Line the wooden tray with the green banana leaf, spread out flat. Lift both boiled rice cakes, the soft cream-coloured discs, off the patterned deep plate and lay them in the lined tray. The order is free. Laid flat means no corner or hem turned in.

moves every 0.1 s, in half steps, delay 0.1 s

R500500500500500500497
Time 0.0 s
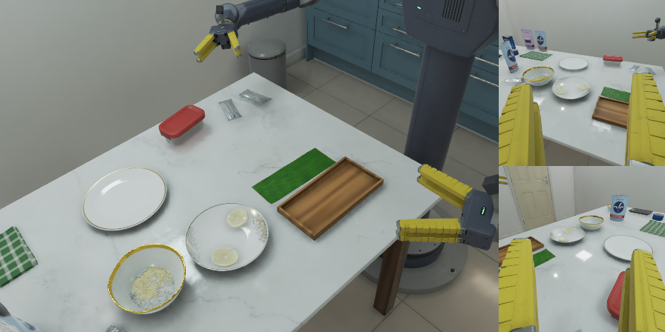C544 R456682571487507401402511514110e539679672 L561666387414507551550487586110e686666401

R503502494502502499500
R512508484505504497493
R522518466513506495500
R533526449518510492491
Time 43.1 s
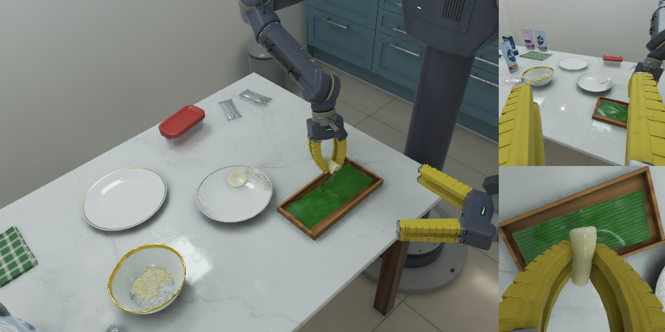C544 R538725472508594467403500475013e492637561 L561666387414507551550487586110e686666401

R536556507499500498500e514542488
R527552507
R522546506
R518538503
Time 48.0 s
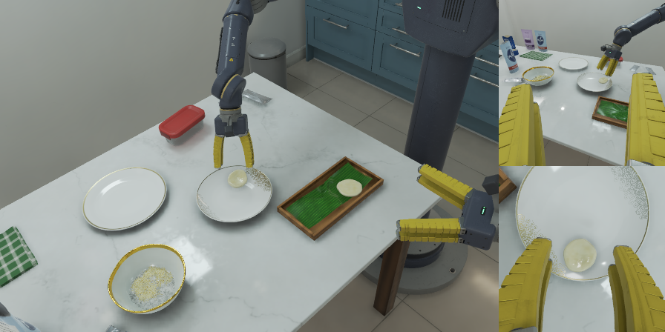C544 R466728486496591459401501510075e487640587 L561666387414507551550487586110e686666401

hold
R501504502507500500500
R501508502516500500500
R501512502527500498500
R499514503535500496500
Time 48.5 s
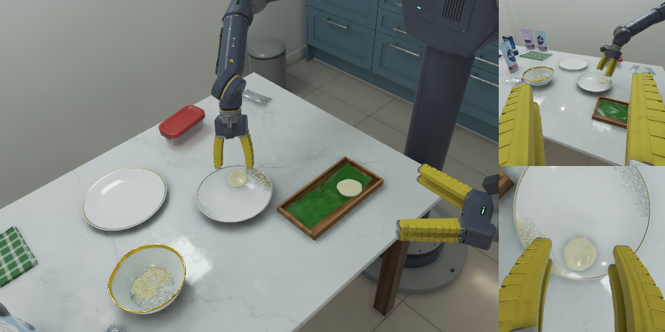C544 R466729486496593464401500510075e487639584 L561666387414507551550487586110e686666401

R499516503539500496500
R501516502539500496500
R502516503539500496500
R500518504537500497500
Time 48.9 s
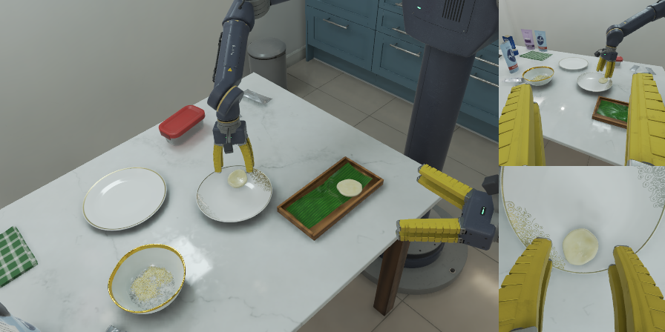C544 R466732486499599488401500510075e490636568 L561666387414507551550487586110e686666401

R500516504538498499500
R500516504540498498500
R499516503540500498500
R501518502536500498500
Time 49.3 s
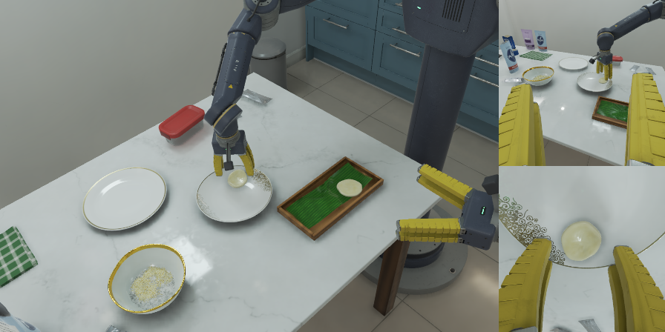C544 R466735487502599515400500510075e497638549 L561666388414507551550487586110e686666401

R501522502525500499500
R501528502516500500500
R501528502
R502522499
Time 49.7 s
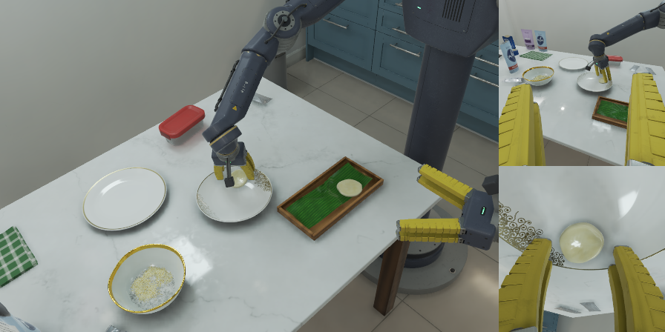C544 R466739488504594533401500510075e509647532 L561666387414507551550487586110e686666401

R498512501
R500506500
hold
R500500500500500500470
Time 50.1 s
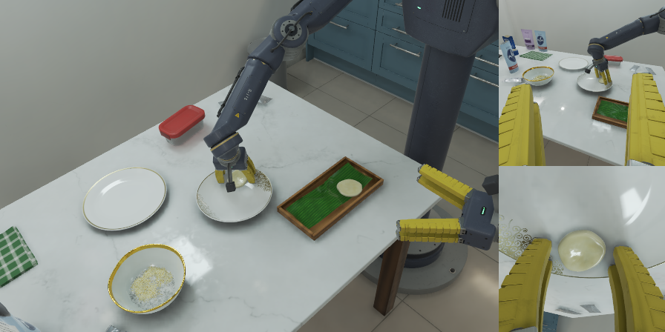C544 R467742488503594534400500510075e512651530 L561666387414507551550487586110e686666401

hold
hold
hold
hold
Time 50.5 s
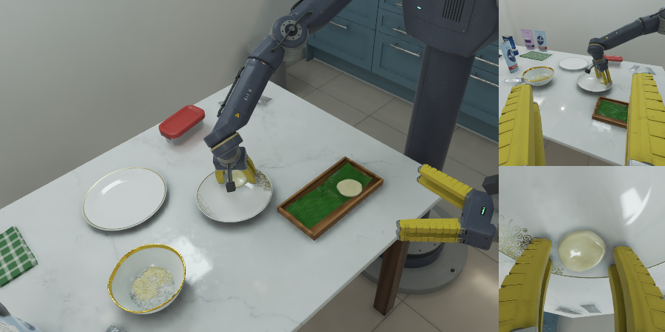C544 R467742488503594534400500510073e512651530 L561666387414507551550487586110e686666401

hold
hold
hold
hold
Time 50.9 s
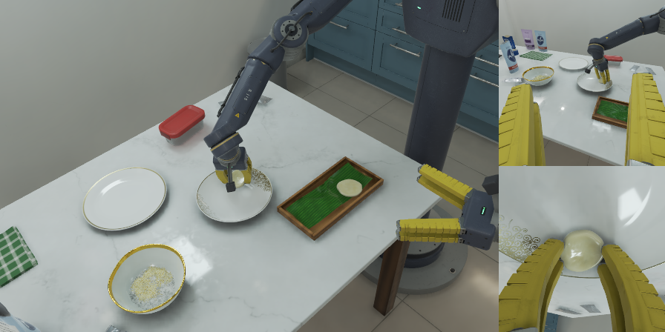C544 R467742488503594534400500510046e512651530 L561666387414507551550487586110e686666401

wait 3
R500498500
hold
R499500498
R498504492493500500500
R499508482485500502500
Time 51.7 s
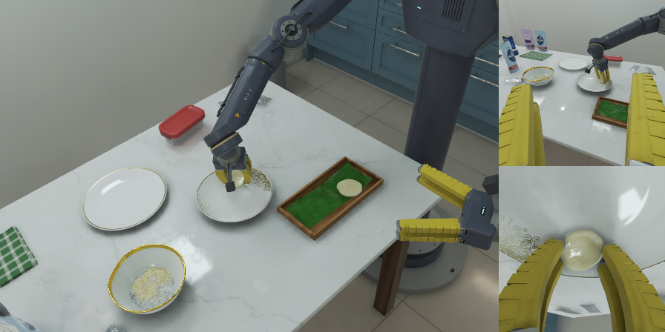C544 R466742487503594534400500510046e512651530 L561666387414507551550487586110e686666401

R495508475476500502500
R498508469471500503500
R497508467470500504500
R498506464471500503500
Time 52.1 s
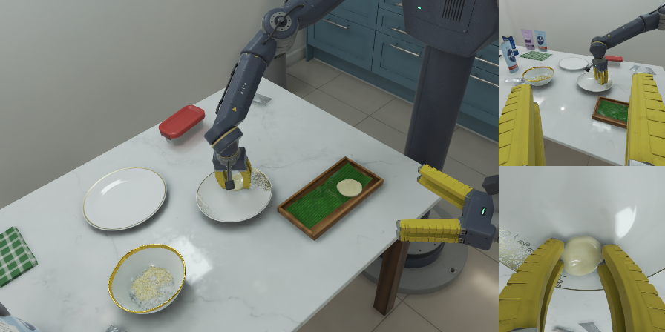C544 R466744482502598518400500510046e507648536 L561666387414507551550487586110e686666401

R497504463476500502500
R496502465482500501500
R498502469487500501500
R499504475491500501500
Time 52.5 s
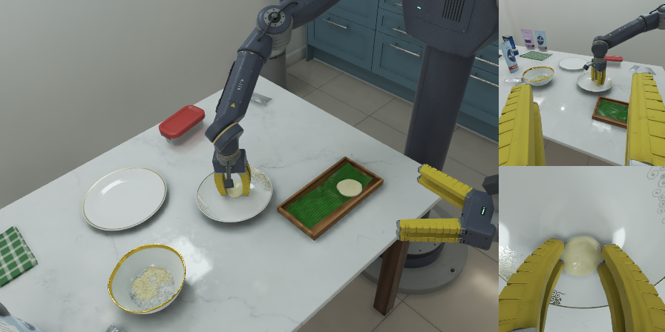C544 R465744475500600503400500510046e504648541 L561666387414507551550487586110e686666401

R498506485
R500508496
R500506500
hold
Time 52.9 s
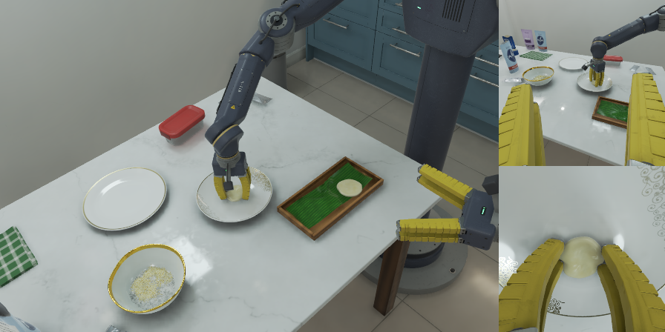C544 R465745472500600500400500510046e505649539 L561666387414507551550487586110e686666401

hold
R498504501500500500490
R498504501500500500490
R500504500500500500490
hold
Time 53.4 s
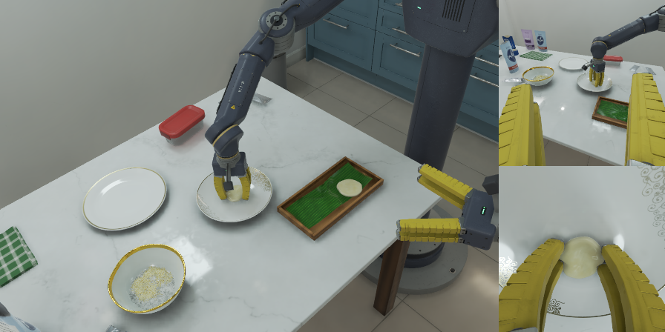C544 R465745472500600500400500510046e505650539 L561666387414507551550487586110e686666401

R500504500500500500490
R500502500500500500491
hold
hold
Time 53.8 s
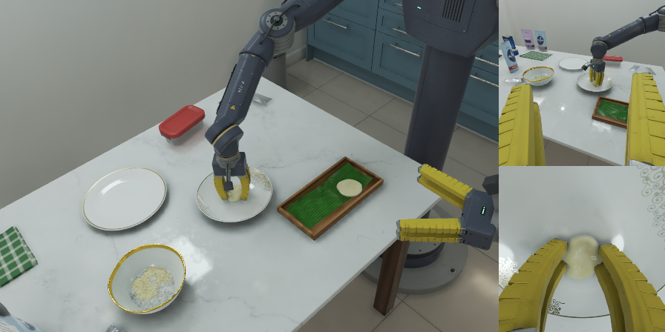C544 R465746472500600500400500510038e505650539 L561666387414507551550487586110e686666401

hold
hold
R501504502500500500490
R501504502500500500490
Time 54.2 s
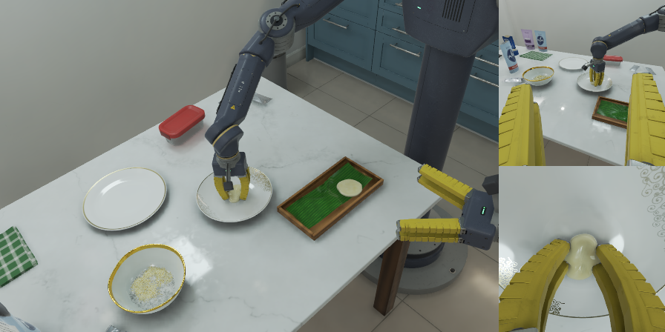C544 R465745472500600500400500510032e505650539 L561666387414507551550487586110e686666401

R498504501500500500490
R498502501
hold
hold
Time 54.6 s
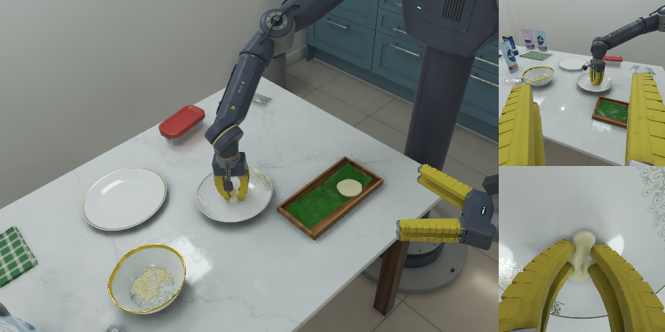C544 R465746472500600500400500510019e505650539 L561666387414507551550487586110e686666401

hold
R500504500500500500490
hold
R500504500500500500493
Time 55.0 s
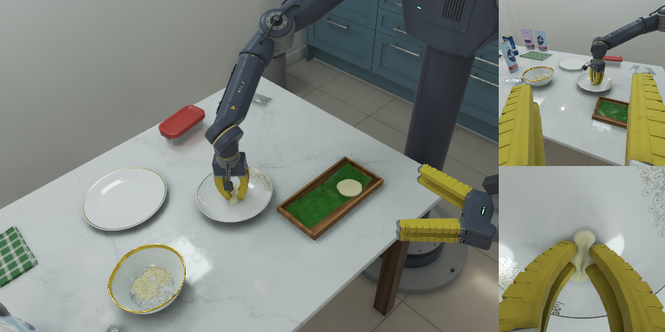C544 R465746472500600500400500510012e505650539 L561666387414507551550487586110e686666401

hold
hold
hold
hold
hold
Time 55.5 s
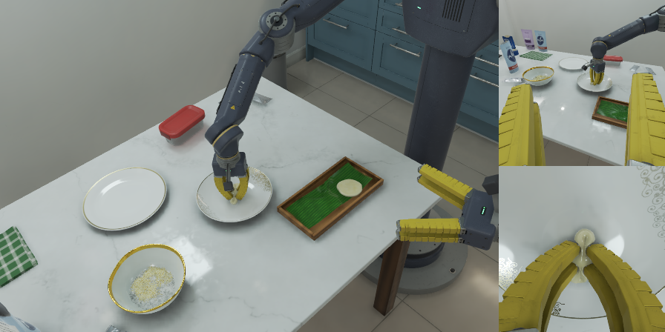C544 R465746472500600500400500510006e505650539 L561666387414507551550487586110e686666401

R499506503
hold
R499500503
R500492500
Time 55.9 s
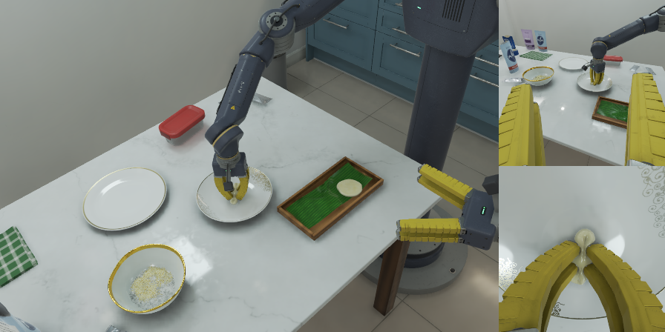C544 R465746472500600500400500510006e505650539 L561666387414507551550487586110e686666401

R500478500
R501464502498500501500
R504448500494500501509
R514438496485500502500
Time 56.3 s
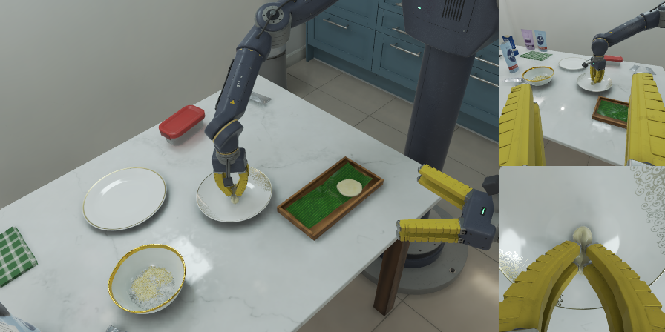C544 R465741472499600499400500510005e503646541 L561666387414507551550487586110e686666401

R521434492478500501500
R527434491470500501500e455462586
R519456493479500500500
hold
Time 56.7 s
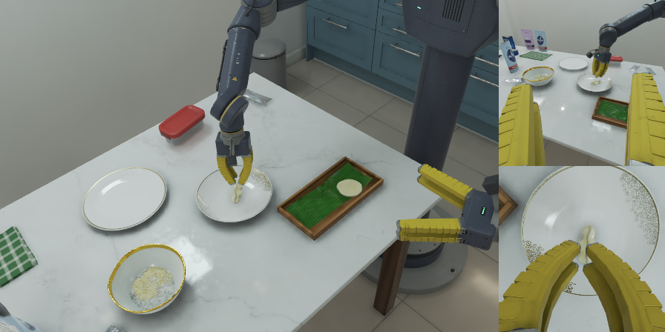C544 R470728471498598483401499510006e494636555 L561666387414507551550487586110e686666401

hold
hold
hold
hold
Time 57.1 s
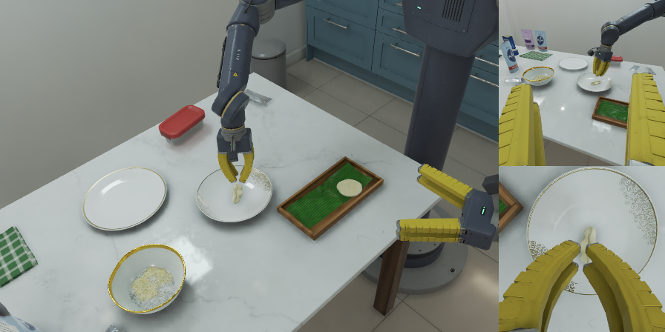C544 R470727471498598482401500510006e492635558 L561666387414507551550487586110e686666401

hold
R514498496498498501500
R532496491497494499500
R556494481495488499500
R577494474493482500500
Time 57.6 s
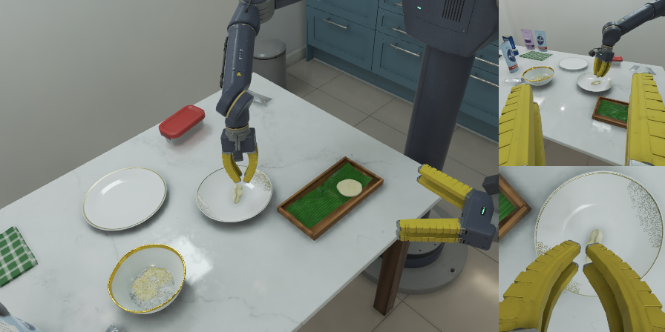C544 R474726470499598480400500507006e492635559 L561666387414507551550487586110e686666401

R598492469490478499500
R607490466488478500500
R609490465489478497500
R611492464489476497500
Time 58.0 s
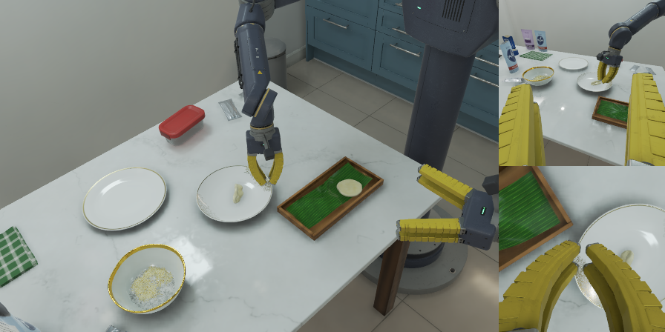C544 R494725463502596473400500493006e492634559 L561666387414507551550487586110e686666401

R604500468490478499500
R594510476490482499500
R577528486495486499500
R561544493496490498500
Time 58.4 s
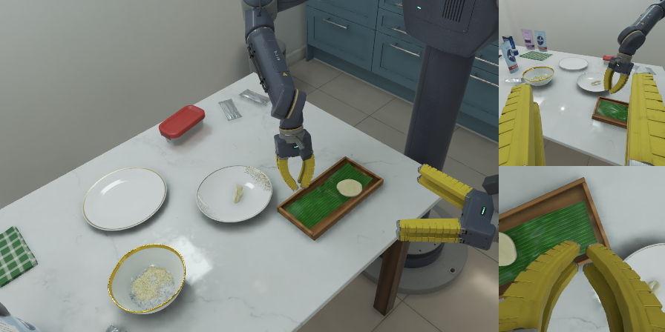C544 R514725457507594468402500478006e494636555 L561666387414507551550487586110e686666401

R544556500
R531558505
R525552507
R519540505
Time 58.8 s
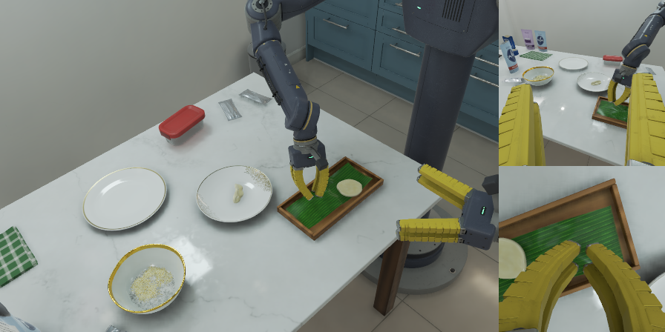C544 R523736457509594467403500475006e497643552 L561666387414507551550487586110e686666401

R514526504
R508516502500500500540
R504508500500500500540
R500504500500500500540
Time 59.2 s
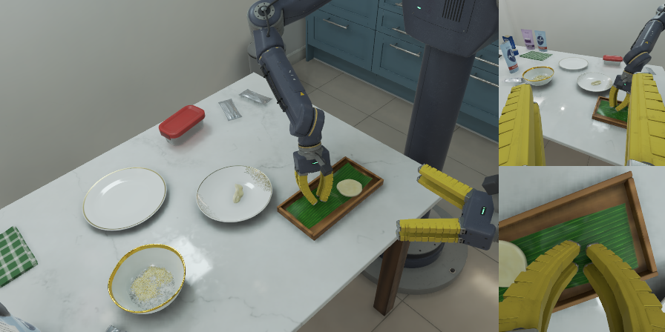C544 R526741458509594467403500475006e498648551 L561666387414507551550487586110e686666401

R500500500500500500540
R500500500500500500540
R500498500500500500532
hold
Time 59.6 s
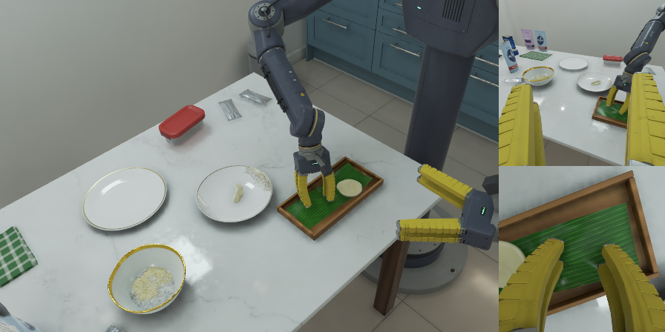C544 R526742458509594467403500475054e498648551 L561666387414507551550487586110e686666401

hold
hold
R500498500
R500496500
R500496500
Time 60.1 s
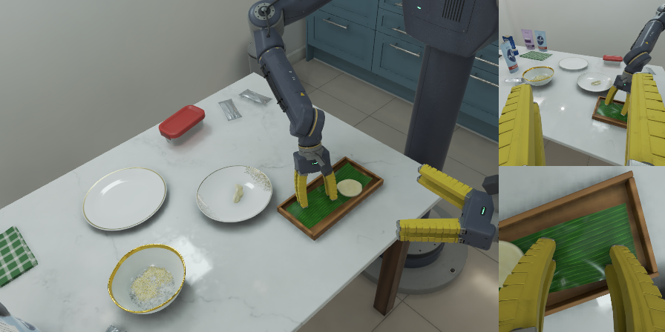C544 R526741458509594467403500475066e498648551 L561666387414507551550487586110e686666401

R500496500
R500494500
R500490500
R500482500
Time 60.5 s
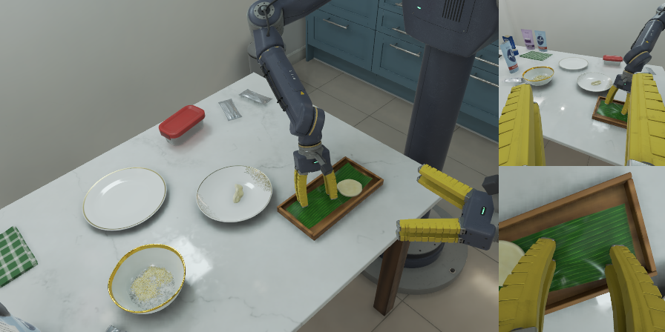C544 R526740458509594467403500475066e498647551 L561666387414507551550487586110e686666401

R500470500
R500456500
R500448500
R500462500
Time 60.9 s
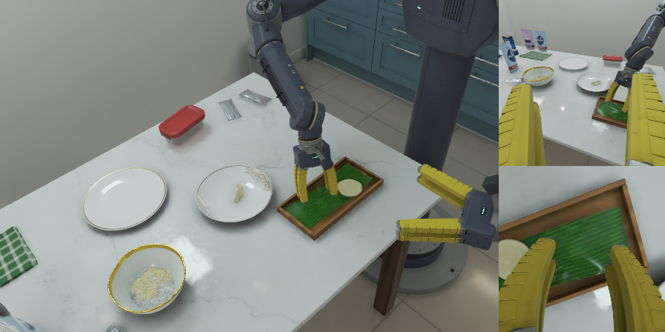C544 R526735458508594467403500475066e497643552 L561666387414507551550487586110e686666401

R500486500500500500500
R500500500
hold
R498500501500500500495
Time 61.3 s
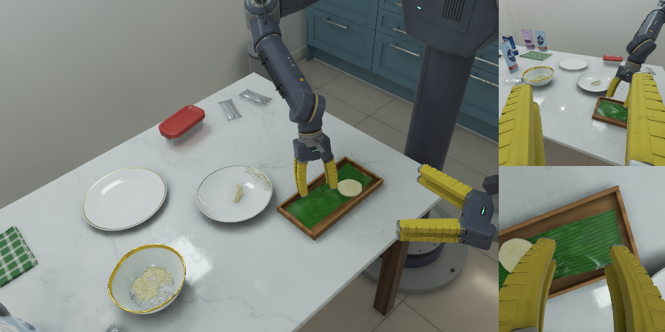C544 R526730458508594467403500475066e496640553 L561666387414507551550487586110e686666401

R490500503500502500500
R476500507503504501492
R456498512504508500500
R437496515505512501489
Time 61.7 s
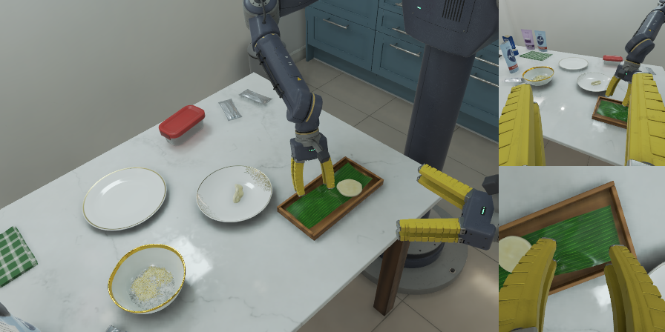C544 R523730459507594468403500477061e495640553 L561666387414507551550487586110e686666401

R418496522507514500500e489482520
R407496526507516500495
R402496526508518502500
R402496526508518502500
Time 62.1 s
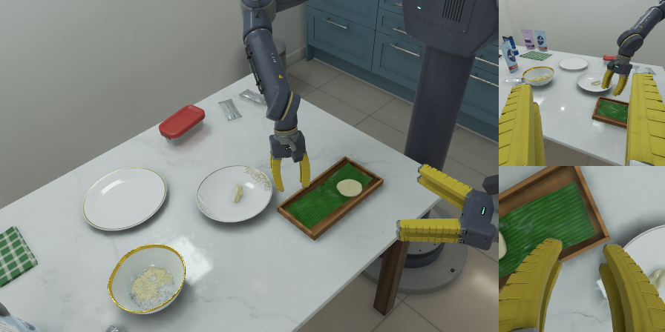C544 R506729463504596471401501488051e493637557 L561666387414507551550487586110e686666401

R407498523508518502500
R410502524510516501500
R418508522509514499500
R424516521509512499500
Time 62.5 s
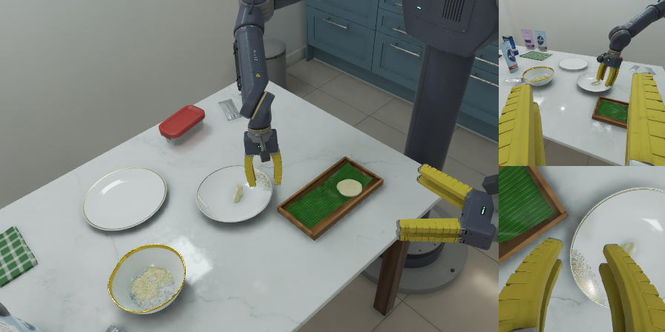C544 R487729468501597477400500499051e492636560 L561666387414507551550487586110e686666401

R435524519508512502500
R440526516508510502500
R448524514507508500500
R454520513507506500500
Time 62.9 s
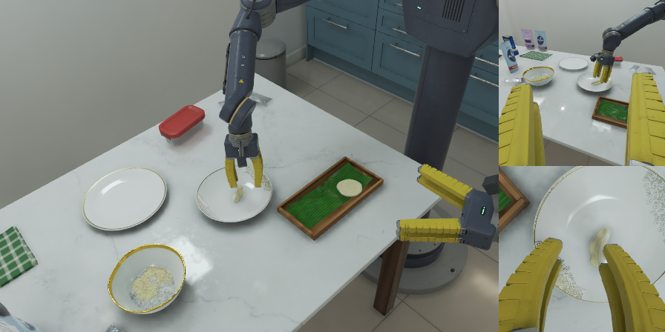C544 R473733472499599483400501507051e493639559 L561666387414507551550487586110e686666401

R468516509
R480510505503502501500
R490506503
R497502499501502502500
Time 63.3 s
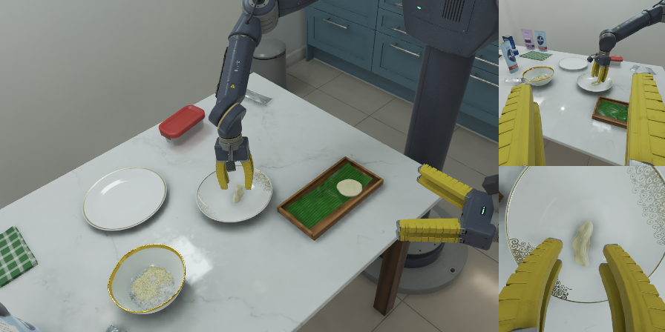C544 R467736474499599486400501510051e494642556 L561666387414507551550487586110e686666401

hold
hold
R500500500501500506460
R502500499504500514460
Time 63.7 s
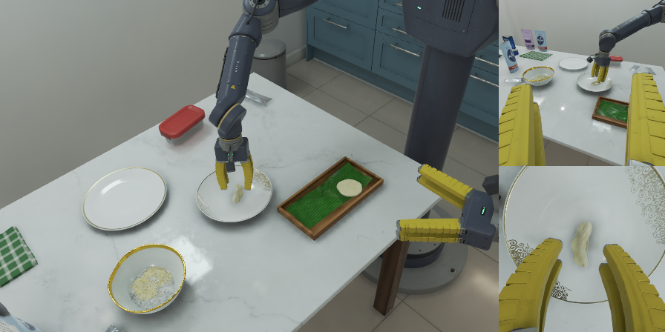C544 R467737474498599486401500510051e495642556 L561666387414507551550487586110e686666401

R508502498509502523460
R510504497511502531500
R510506497513502534463
R507502496511502535500
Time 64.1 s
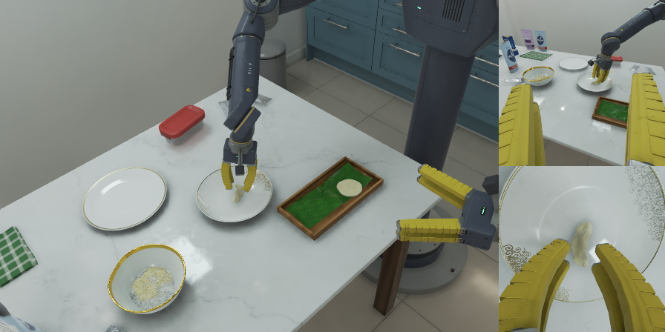C544 R469737473481598492402482511024e495638553 L561666387414507551550487586110e686666401

R509504495512502532500
R509502495512502532500
R510504497513504534500
R508504498510504533500
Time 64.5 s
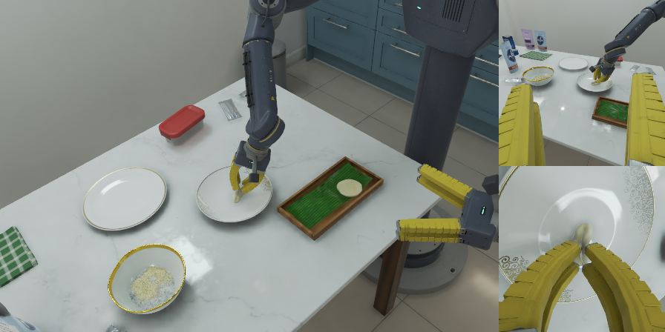C544 R470738472459591500409459510004e499635544 L561666387414507551550487586110e686666401

R503506498509502527500
R499506498507502519500
R497508499503500510500
R496508500
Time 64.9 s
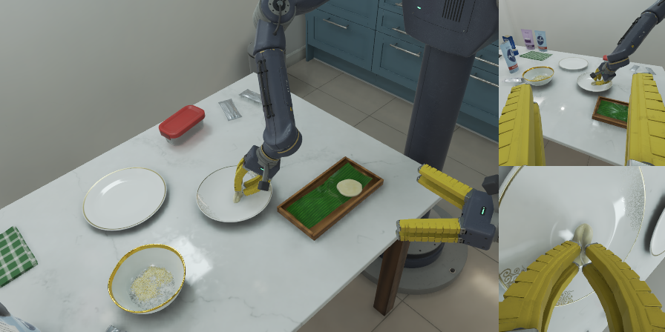C544 R471739472444582506418443509004e504635535 L561666387414507551550487586110e686666401

hold
hold
hold
hold
R498506501
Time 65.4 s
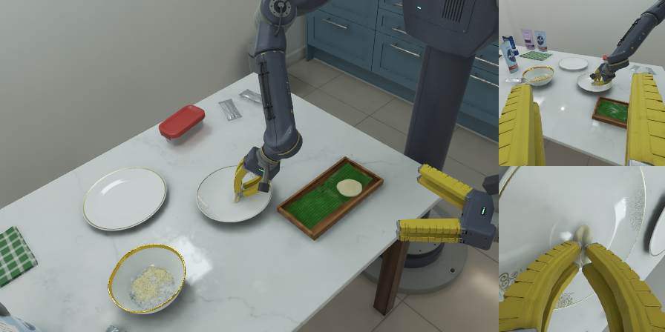C544 R470740472443582505418443508004e505636535 L561666387414507551550487586110e686666401

R494512501
R492514502
R491510501
R493504500499500487500
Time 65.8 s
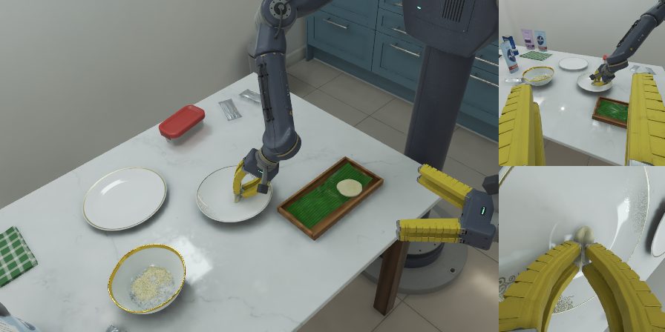C544 R469742472443582505418443508004e505637535 L561666387414507551550487586110e686666401

R494500501498500473500
R492498502497500467500
R494500501496500465504
R493500500496500465500
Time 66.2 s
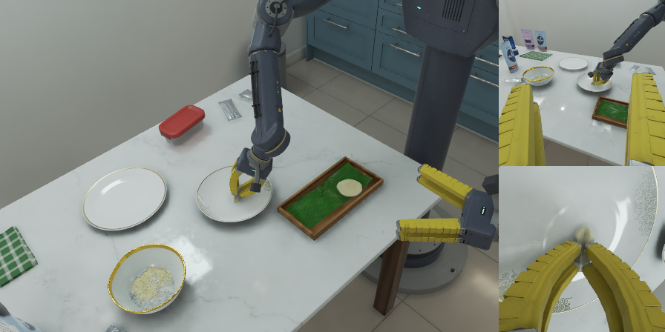C544 R468742473456590505411456509004e502638539 L561666388414507551550487586110e686666401

R491500501496500465500
R494500501496500465500
R494498501496500465503
R494500501497500467500
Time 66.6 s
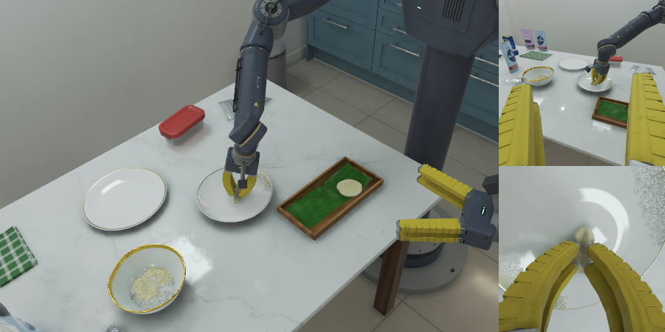C544 R467742472479598503403479510008e501642543 L561666387414507551550487586110e686666401

R496500500496500470500
R497500499497500479500
R498500501498500492506
hold
